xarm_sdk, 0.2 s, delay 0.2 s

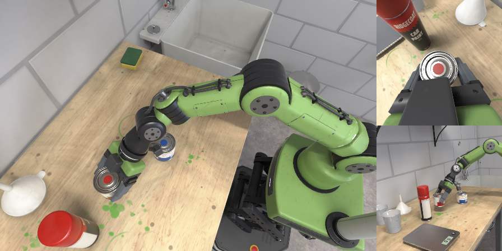R 572 298 978, 31 59 -75, 88 -47 0, 78. Camera 357 382 1578, 13 -50 -86, -92 -38 8
arm.set_servo_cartesian([571.7, 297.5, 978.1, -180.0, -41.7, 61.9])
arm.set_gripper_position(702)

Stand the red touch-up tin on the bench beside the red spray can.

arm.set_servo_cartesian([564.4, 320.0, 969.7, -180.3, -42.0, 64.6])
arm.set_gripper_position(579)
